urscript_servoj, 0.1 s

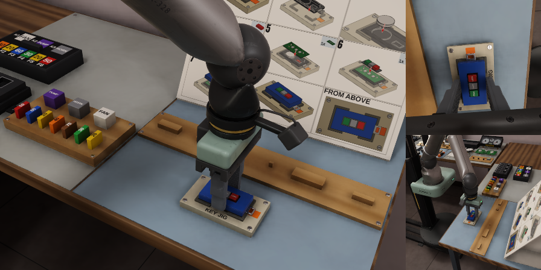R joints 15 33 -20 104 15 46 48, 482 -258 33, 0 0 -100, -100 1 0, 38. Torso joints 394. Camera 36 -449 510, 70 37 -61, 49 -87 3
servoj([0.2561, 0.5828, -0.3520, 1.8072, 0.2620, 0.7980, 0.8388])
rq_move(167)
set_torso([0.394])

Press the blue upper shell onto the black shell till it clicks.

rq_move(194)
